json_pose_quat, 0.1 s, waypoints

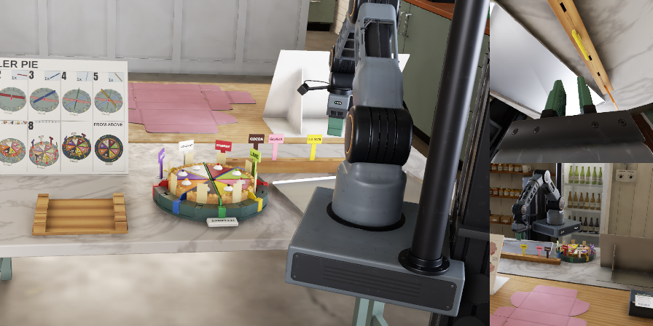R 193 -484 135, 0 1 -100, 7 -100 -1, 22. Base. Camera 0 1353 721, 21 -91 -36, -96 -26 8
{"arm": {"position": [0.193, -0.484, 0.135], "rotation": [0.004, -0.999, -0.033, -0.001], "gripper": 0.022}, "base": [0.000, 0.000, 0.000]}

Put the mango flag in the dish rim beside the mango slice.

{"arm": {"position": [0.168, -0.512, 0.135], "rotation": [0.001, -0.996, -0.093, 0.002]}}
